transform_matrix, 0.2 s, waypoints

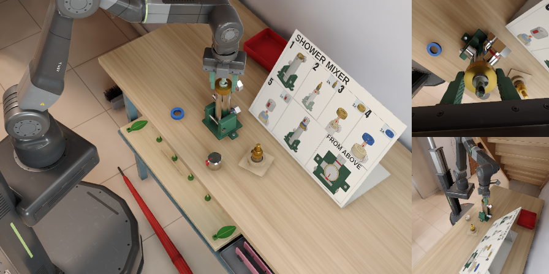R 448 -391 182, 0 0 -100, 47 -88 0, 48. Camera -406 -968 1368, 47 35 -81, 60 -80 0
matrix: 0.884 0.467 -0.001 0.448 0.467 -0.884 0.004 -0.391 0.001 -0.004 -1.000 0.182; gripper: 0.048

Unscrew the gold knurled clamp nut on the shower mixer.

matrix: 0.546 0.838 0.003 0.448 0.838 -0.546 -0.001 -0.391 0.001 0.003 -1.000 0.182; gripper: 0.038
